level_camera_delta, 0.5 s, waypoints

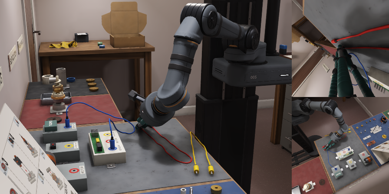R -20 464 1221, -32 58 75, 25 82 -52, 16. Base. Camera 487, 0 29 96, 100 1 0

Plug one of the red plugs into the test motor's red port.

R476428453466515502484 B500500500
